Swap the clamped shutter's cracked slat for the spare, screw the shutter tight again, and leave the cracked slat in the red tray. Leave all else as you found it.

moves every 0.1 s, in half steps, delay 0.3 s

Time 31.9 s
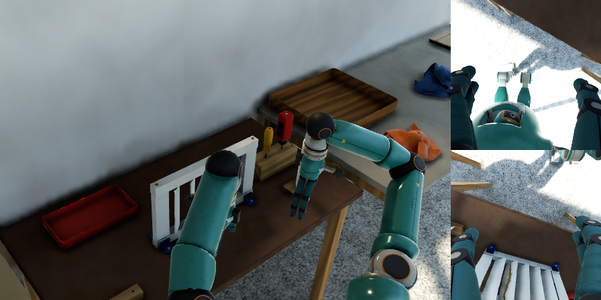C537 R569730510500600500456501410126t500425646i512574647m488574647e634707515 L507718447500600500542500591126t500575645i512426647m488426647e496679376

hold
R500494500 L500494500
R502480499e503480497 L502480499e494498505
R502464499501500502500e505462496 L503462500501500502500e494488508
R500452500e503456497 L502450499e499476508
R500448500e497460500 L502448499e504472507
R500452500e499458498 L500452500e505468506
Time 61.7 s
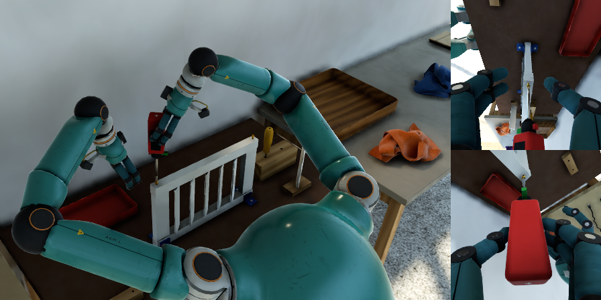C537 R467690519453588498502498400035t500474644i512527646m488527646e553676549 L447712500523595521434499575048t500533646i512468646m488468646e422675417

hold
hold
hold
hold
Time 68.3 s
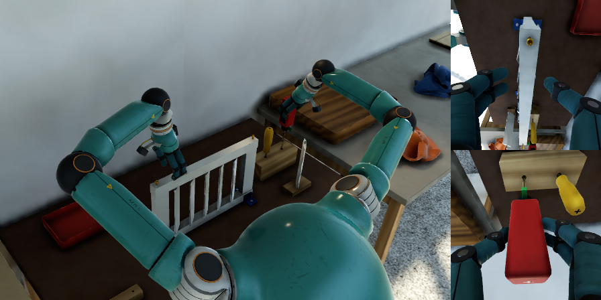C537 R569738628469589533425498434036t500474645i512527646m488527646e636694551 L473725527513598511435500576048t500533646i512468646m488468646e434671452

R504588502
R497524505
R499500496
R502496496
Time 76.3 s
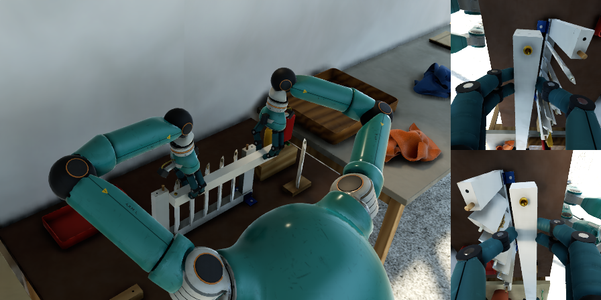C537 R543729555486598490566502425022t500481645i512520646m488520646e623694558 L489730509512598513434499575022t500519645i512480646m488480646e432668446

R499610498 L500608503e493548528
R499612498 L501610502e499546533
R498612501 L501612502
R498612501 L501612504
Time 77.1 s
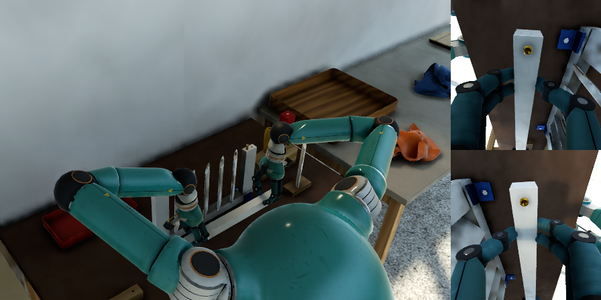C537 R546774552486598489566501425022t500481645i512520646m488520646e628707557 L492774505513598511435500576022t500519645i512480646m488480646e429688456

R497528500 L500524503
L500522503
R498526501
hold
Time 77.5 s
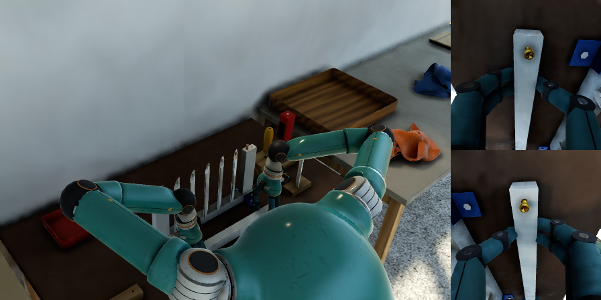C537 R545788552486598489566501425022t500481645i512520646m488520646e627714557 L492789505513598512435499576022t500519645i512480646m488480646e430697460

hold
hold
Rt500517493i500487496m500486496 Lt500483493i500513496m500513496
R498522501t500503499i500497500m500497500 Lt500497499i500503500m500503500
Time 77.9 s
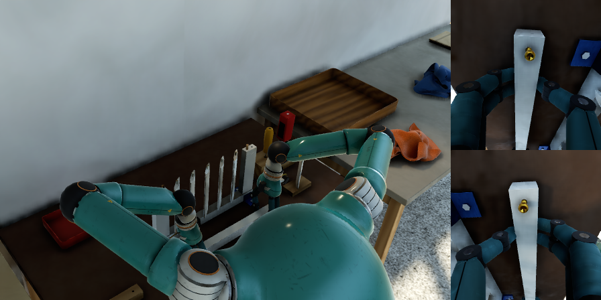C537 R545788551485598489566501425021t500481645i512520645m488519646e627715557 L492789505513598512435499576022t500519645i512481646m488481645e430698460

Rt500499500i500501500m500501500 Lt500501500i500499500m500499500
R498516501500500497500t500498500i500502500m500502500 Lt500502500i500498500m500498500
Rt500497500i500503500m500503500 Lt500503500i500497500m500497500
Rt500494500i500505500m500505500 Lt500506500i500495500m500495500
R501500502t500494500i500506500m500505500 Lt500506500i500494500m500494500
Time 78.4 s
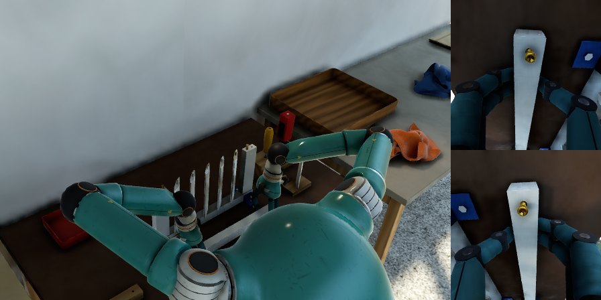C537 R545790551486598488566501425024t500479645i512521646m488521646e627716557 L492791505514598512435500576025t500521645i512480646m488479646e430699460

Ri500503500 Li500496500m500496500
hold
hold
Ri500500501
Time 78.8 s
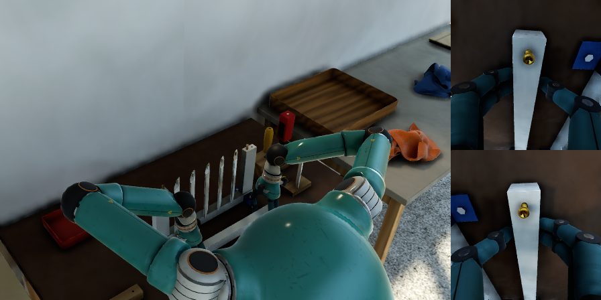C537 R545791551487598489566501425034t500474645i512526646m488525646e626716558 L492792506513598512435500576035t500526645i512475646m488475646e430699461

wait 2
R500476500t500501500i500499500m500499500 L500476500t500494500i500506500m500506500
R500450500t500506499i500495499m500495499 L500450500t500498500i500501500m500501500
R503428503t500513497i500490498m500490498 L501428502t500489497i500508498m500508498
R508416509500498500500t500499500i500499500m500500501 L505416506502498499500t500496500i500504500m500504500e502446485
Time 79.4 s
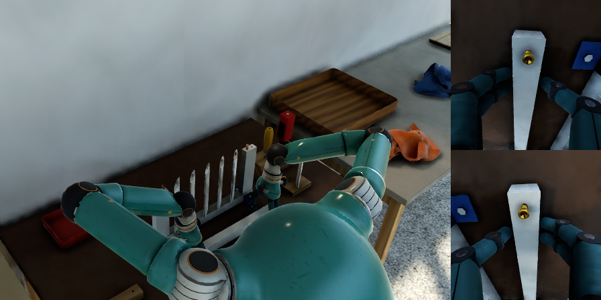C537 R545790551487598489566500425038t500472645i512527647m488527646e626716558 L492791506513598512434500576038t500528645i512473646m488473646e430699461

R522412526502486499500t500496502i500503501m500503501 L510406518506496495500t500497501m500503501e500444479
R537412545506474498500t500493502i500505501 L515400529511496488500t500499502i500502501m500502501e500452476
R547412557507468496500m500502500 L517400538512494484500t500498501i500503501m500503501e499464477
R551414561507466496500 L520400544515494484500t500491497i500507498m500507498
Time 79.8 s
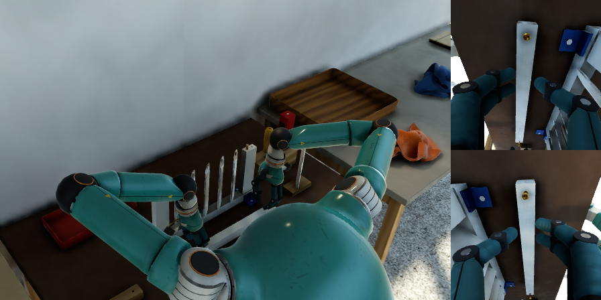C537 R547774553487599489567501426027t500478644i512522646m488522646e628709557 L492774507513598514433499575024t500520644i512479646m488479645e430690457

R553418563506466495500 L521404548515494484500t500499500i500502500m500503500
R554418564508466493500 L523408554515490484500t500493497i500505498m500505498
R553416563509464495500 L524426561518478484500t500503501i500499501m500499501
R554418564507464496500 L526446565521464487500t500503501
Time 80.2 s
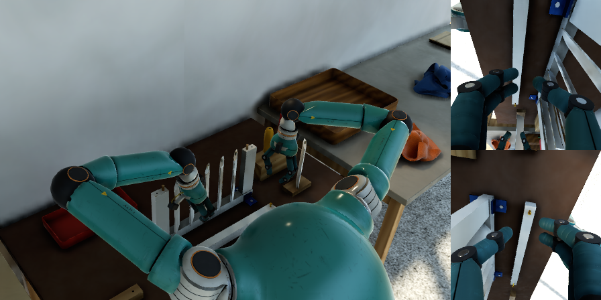C537 R557755566492599492583503444035t500473645i512526647m488526647e635697552 L497752516523594524430499572016t500516644i512484646m488483646e430681452

R558434569507466496500 L527462573520456490500e532472530
R561452572509468495500 L529474581522452489500e541472541
R555476566509472495500 L529486584522452489500
R546490555507478496500 L529490584523452490500
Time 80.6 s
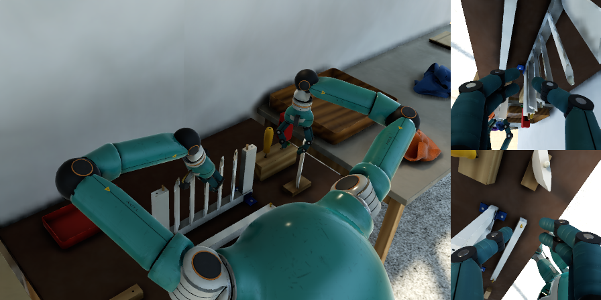C537 R569736580496600496595502468036t500473645i512526647m488526647e637692549 L502737530526587542417498556017t500517645i512484646m488483646e432676454

R526500533503488497500 L524498572519458491500
L519500555515468492500
L509502529507482496500
hold
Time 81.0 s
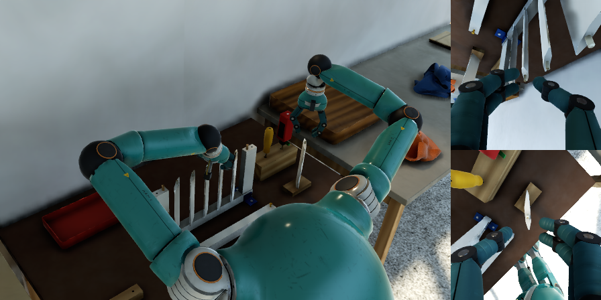C537 R581732593499600500599501486036t500473645i512526647m488526647e639691548 L508734549513577562403498523018t500518645i512483646m488483646e442672465

hold
hold
R501522502500496500500t500504500i500496500m500496500 L501518504501502502500
R501544504500494500500t500505500i500495500m500495500 L502534509
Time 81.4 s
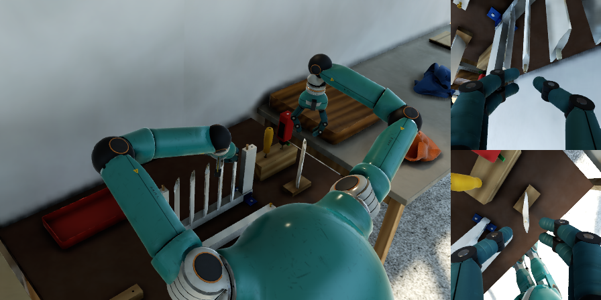C537 R581732594500600500599500487036t500473645i512526647m488526647e638691548 L510734554508574567401500512018t500518645i512483646m488483646e448673471

R500554503t500505500i500495500m500495500 L502542514e502522514
R500554500t500505500i500495500m500495500 L502538517e507522517
R500544500t500502500i500498500m500498500 L502530514e506516513
R500532500t500507498i500494499m500495499 L501524507
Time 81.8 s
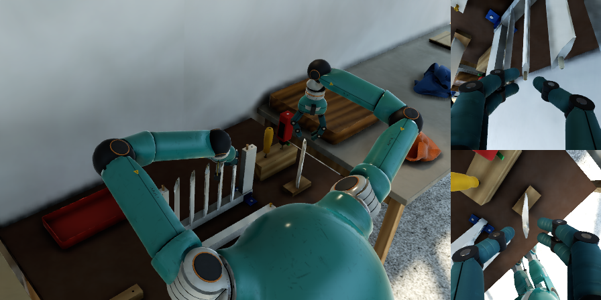C537 R581738594500600500599500489029t500477645i512522647m488522647e639692548 L510739556508574567401499513018t500518645i512483646m488483646e448676472

R500516500t500502500i500497500m500497500 L500510506
Rt500508497i500494498m500494498
Rt500499501i500501500m500501500
Ri500501501m500501501
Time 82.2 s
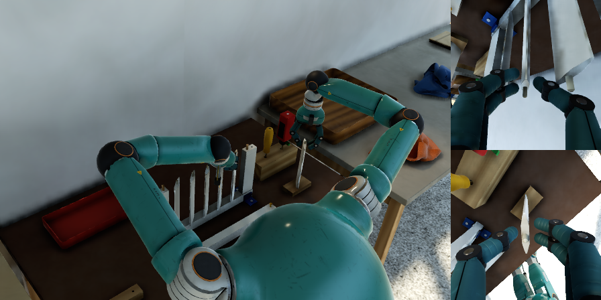C537 R581747594500600500599500490019t500482645i512518646m488518646e640693548 L510745558508574567401499513018t500518645i512483646m488483646e449679475

Rt500500502i500498501m500498501 Lt500496500i500504500m500504500
R500502500t500503501 L500502500m500505500
Rt500505500i500495500m500495500 Lt500496500i500505500
R500502500t500505500i500495500m500495500 L500502500t500496500i500505500m500505500
Rt500505500i500495500m500495500 Lt500496500i500505500m500505500
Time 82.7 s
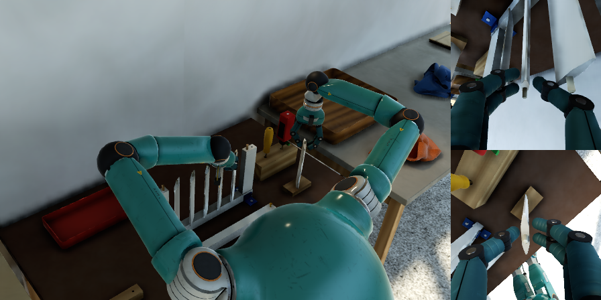C537 R581747594499600500599501490015t500484646i512515647m488516647e640693548 L510745558508574567401499513015t500517645i512485646m488485647e449680475

Rt500500499i500499500m500498500 Lt500501500i500502500m500505500
Rt500511495i500492497m500493497 Lt500495498i500504498m500504498
Rt500521489i500484493m500485493 Lt500484493i500511495m500511495
Rt500528484i500479489m500479489 Lt500474486i500518491m500517491
Ri500479489 Lt500473484i500520490m500519490
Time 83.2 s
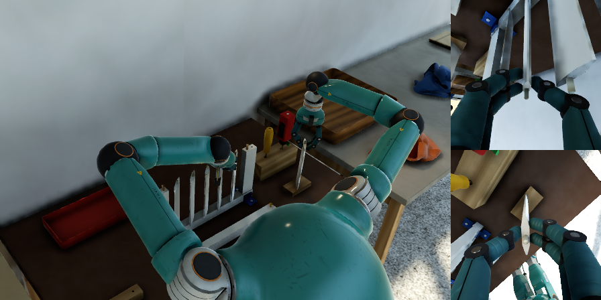C537 R581747594499600500599501490008t500487646i512512647m488512647e640693548 L510745558508574567401499513008t500514646i512489647m488489647e449680475

Ri500478489 Li500521490m500520490
Rm500479490 L500498500
L500488500t500475486
L500476500
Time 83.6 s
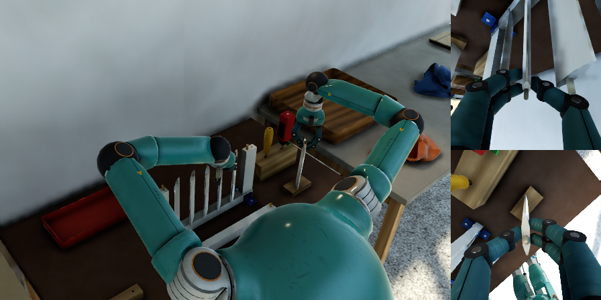C537 R581747594500600500599500490004t500489645i512511646m488511646e640693548 L510745558508574567401499513005t500512645i512490646m488491646e449680475

L500468503
L501464510
L505462536
L509464561e535490522
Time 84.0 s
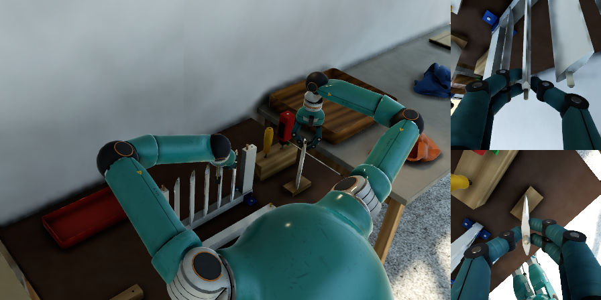C537 R581747594500600500599500490004t500489645i512510646m488510646e640693548 L510743558508574567401499513004t500511644i512490646m488491646e449679475

Re499492498 L507468571e539494527
L498470568499500498500
L477472550499494490500
R500498500 L453478525497486481500
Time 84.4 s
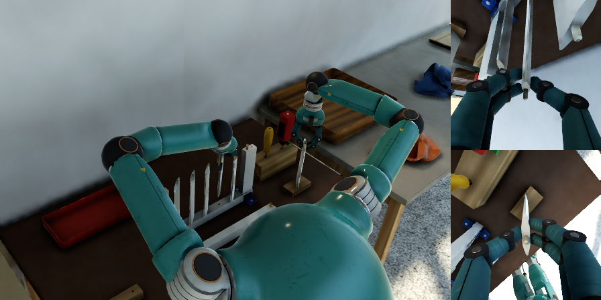C537 R581747594500600500599500490004t500489645i512510646m488510646e640693548 L511735566508574567401499513004t500511644i512490646m488491646e453676477

R499482498 L426480498497478473500
R499464498 L404480475498474467500
R499450498 L395482462497472466500e422506435
R496442495e499492498 L393484461495472464500e429506432
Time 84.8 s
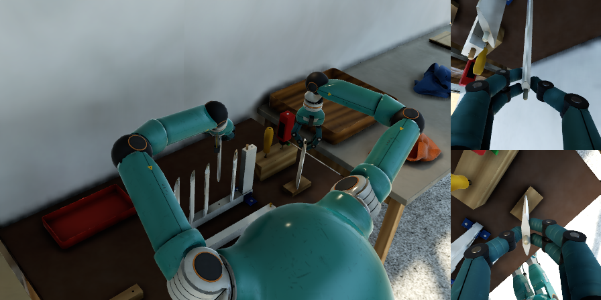C537 R581747594500600500599500490004t500489645i512510646m488510646e640692547 L507729577510574566401507508004t500511644i512490646m488491646e455678479

R487446488e490498506 L395484462495472464500
R473460476 L392490462494472466500
R449472454 L395480462495474464500
R430488436 L393484461495474464500
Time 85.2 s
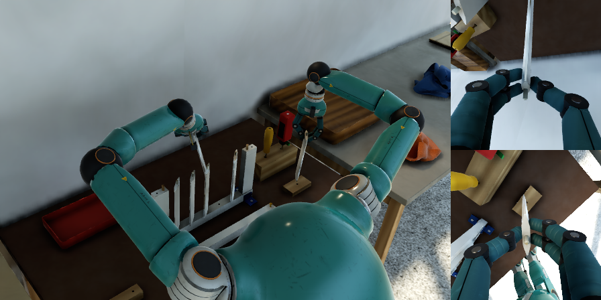C537 R581737594499600501599501490004t500489645i512511646m488511646e639690547 L485724570515573567406531487004t500511644i512490646m488490646e440679466

R420498427 L393484461494472466500
R417500427 L393484461494472466500
R417502427 L393484461495472464500i500521489m500521489
R417500427 L395486462495472464500
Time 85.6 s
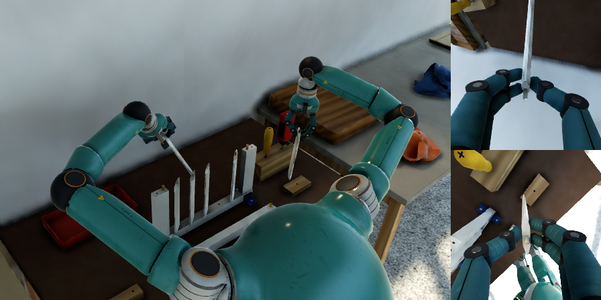C537 R570731584500600501599500490004t500489645i512511646m488511646e635691551 L462721562520571568423554467004t500511644i512490646m488490646e428684451

R417500427498502501500e433504530 L399494464495474467500
R418500425e428488524 L403506465494472466500
R418500425e415490521 L414528469495472464500
R418500425e414486517 L425552473495472464500
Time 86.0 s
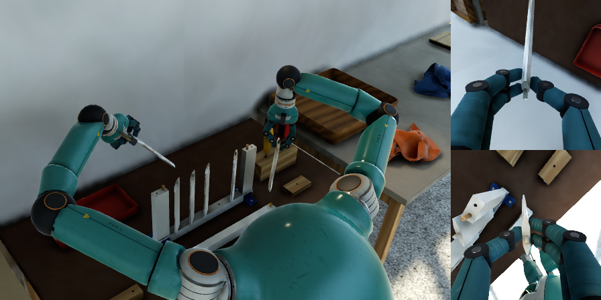C537 R552731568500600501599500490004t500489645i512511646m488511646e623695558 L438718553524568569449570450004t500511644i512490646m488490646e422688439

R417502427e410480510 L435576477495472464500e489536472
R417498427e406482505 L444588482497472466500
R418498425 L447596482495472467500
R421502431497502500500 L447604482494472466500
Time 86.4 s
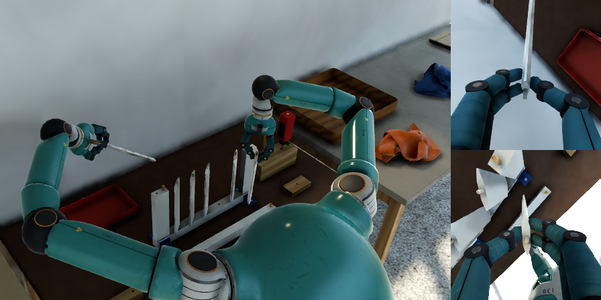C537 R534731552500600501599500489004t500489645i512511646m488511646e606692563 L419724546527564572480577439004t500511644i512490646m488490646e418694431

R431504452 L447602482495472464500
R448508477500500500500 L447600482495472464500
R472512514 L450600483495472464500
R491516545 L451598484495472467500
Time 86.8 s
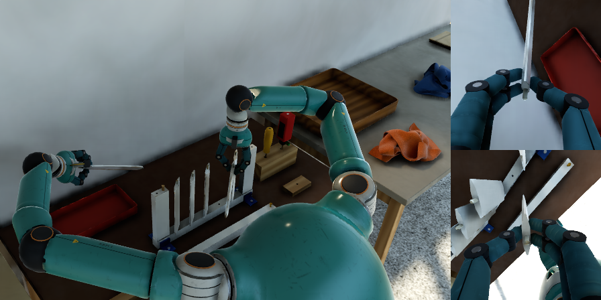C537 R516731536500600500599500488004t500489645i512511646m488511646e584690563 L407745542527560575514575435004t500511644i512490646m488490646e417704428

R504518555 L458584486496476471500
R507514547 L468562488497482479500
R505506527 L483534493498490489500
hold
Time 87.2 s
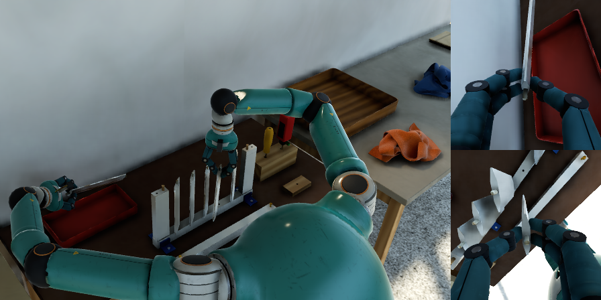C537 R509733538500600500599500488004t500489645i512511646m488511646e577692562 L396767538526556579546564439004t500511644i512490646m488490646e417717429

R500500500 L500500500
hold
R500502506 L498502501
R502504530 L498514501
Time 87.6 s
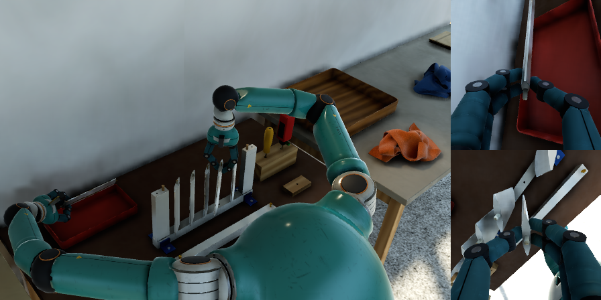C537 R509735544500600500599500488004t500489645i512511646m488511646e580693563 L391775537525555580558558442004t500511644i512490646m488490646e418723431

R503510558499502496500t500525486i500478489m500478489 L500528500
R505512573 L500544500
R505512570499500496500 L500552500502500499500
R503512543500500497500 L500542500
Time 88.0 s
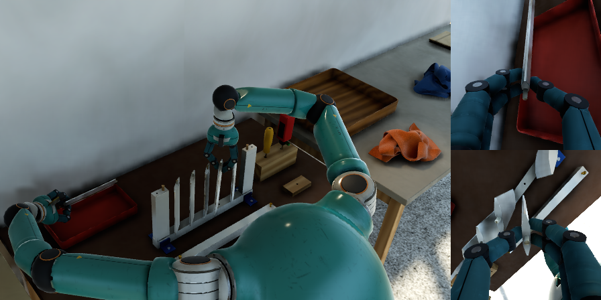C537 R510735547500600500599500488004t500489645i512511646m488511646e581694563 L391776537525555580558558442004t500511644i512490646m488490646e419724432

R499512514 L500526500
L500516500
R500502497 L500512500
hold
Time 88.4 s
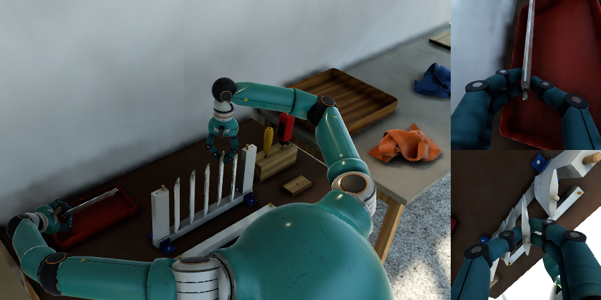C537 R511738560503600499599497487004t500489645i512510646m488511646e582696564 L391786537525554580558558443004t500511644i512490646m488490646e421730435

hold
hold
R503502500 Lt500487494i500511495m500511495
R504504502 Lt500499500i500501500m500501500
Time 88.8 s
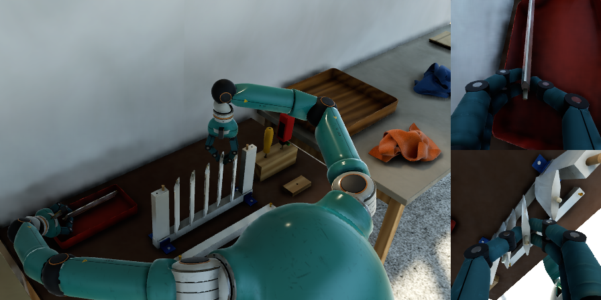C537 R510739560503600499599497487004t500489645i512510646m488511646e582696564 L391789537525554580558558443004t500511644i512490646m488490646e422732436

R503506500 Lt500501500i500499500m500499500
R500508500 L500498500t500503500i500497500m500498500
R500512500 Lt500503499i500496499m500497499
R500512500 Lt500508500i500491500m500491500
Lt500510500i500490500m500489500
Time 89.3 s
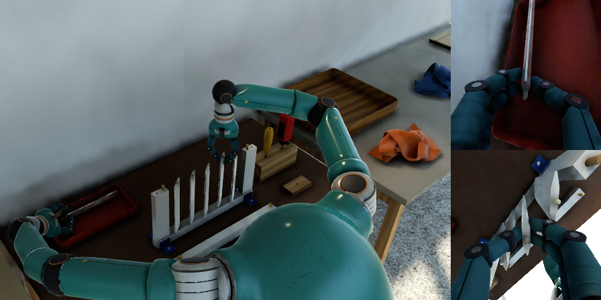C537 R511740560503600499599497487004t500489645i512510646m488511646e583696564 L391789537525554580558558443008t500513645i512489647m488489647e422731436

Lt500510500m500492500
Lt500507500
R500500500 Lt500502500
Lm500499500
